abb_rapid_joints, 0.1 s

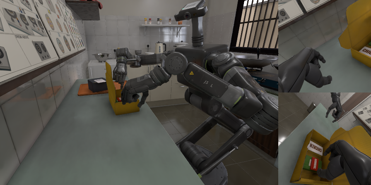R joints 87 41 -66 106 90 -61 -18, 508 -50 917, 17 12 -98, 21 96 16, 29, tips 15 16 124, 15 76 125, 6 44 74, -10 40 66, -21 39 60. L joints 57 62 -27 114 73 -68 27, 532 262 942, 15 -30 -94, -94 24 -22, 28, tips 14 -17 124, 15 -77 125, 7 -44 74, -10 -41 66, -21 -39 60. Torso joints 183. Base. Camera 669 782 1169, -29 -90 -33, -95 31 -1
T_ROB_R: MoveAbsJ [86.9,41.1,-66.3,105.7,90.4,-60.9,-18.4], vmax, fine, tool0;
T_ROB_R: g_MoveTo 29.0;
T_ROB_R: Set_thumb [15.1,15.9,124.2];
T_ROB_R: Set_index [15.0,75.9,125.3];
T_ROB_R: Set_middle [6.5,43.9,73.9];
T_ROB_R: Set_ring [-9.8,40.0,65.8];
T_ROB_R: Set_little [-20.9,39.3,59.6];
T_ROB_L: MoveAbsJ [56.6,62.2,-26.7,113.7,73.2,-67.5,27.2], vmax, fine, tool0;
T_ROB_L: g_MoveTo 28.4;
T_ROB_L: Set_thumb [14.5,-16.7,124.3];
T_ROB_L: Set_index [14.9,-76.5,125.3];
T_ROB_L: Set_middle [6.7,-43.6,74.0];
T_ROB_L: Set_ring [-9.9,-40.7,65.6];
T_ROB_L: Set_little [-21.3,-39.2,59.6];
Set_torso [182.6];
Set_base [0.0,0.0,0.0];

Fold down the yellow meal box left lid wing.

T_ROB_R: MoveAbsJ [85.7,43.9,-64.7,108.2,89.1,-57.8,-9.4], vmax, fine, tool0;
T_ROB_R: g_MoveTo 28.6;
T_ROB_R: Set_thumb [15.3,16.9,124.2];
T_ROB_R: Set_index [15.2,76.3,125.3];
T_ROB_R: Set_middle [6.5,43.9,74.0];
T_ROB_R: Set_ring [-9.9,40.4,66.4];
T_ROB_R: Set_little [-21.0,39.0,59.3];
T_ROB_L: MoveAbsJ [62.0,53.8,-31.5,112.6,65.5,-72.3,35.3], vmax, fine, tool0;
T_ROB_L: Set_thumb [14.6,-16.5,124.3];
T_ROB_L: Set_index [14.9,-76.3,125.3];
T_ROB_L: Set_middle [6.6,-43.7,73.4];
T_ROB_L: Set_little [-20.7,-39.2,58.9];
Set_base [0.0,0.1,0.0];
